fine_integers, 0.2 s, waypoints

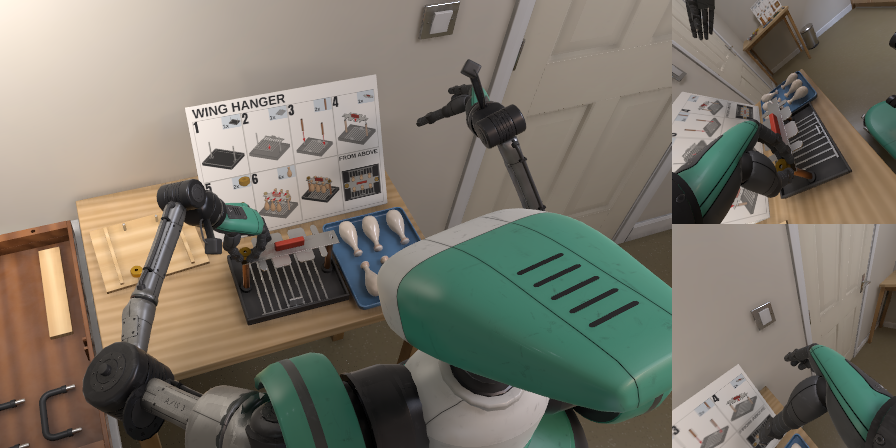R 594 -272 341, 66 40 -64, 51 -86 0, 96, tips 15 -12 123, 21 106 124, 4 106 125, -13 107 122, -28 104 102. L 515 139 130, 0 0 -100, -8 100 0, 8, tips 13 -34 123, 23 -51 123, 7 -64 125, -10 -43 56, -22 -41 51. Base. Camera -262 342 1166, 59 -29 -76, -36 -93 8
59405,-27152,34066,-25599,-7070,-11969,9600,1496,-1205,12306,2110,10568,12423,396,10635,12531,-1254,10671,12162,-2814,10438,10222,51497,13921,13035,-1319,31364,-46,829,1275,-3388,12338,2291,-5051,12265,720,-6383,12520,-1006,-4315,5566,-2168,-4132,5087,0,0,0

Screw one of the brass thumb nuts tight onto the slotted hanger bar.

59516,-27209,33988,-25600,-7063,-11953,9600,1492,-1200,12307,2112,10562,12425,393,10631,12533,-1256,10666,12164,-2815,10434,10224,51779,13871,13165,-1304,31337,-13,27,675,-5288,11538,2191,-4751,12065,620,-5083,11920,-1019,-4346,5538,-2111,-4090,5136,12,-8,-1
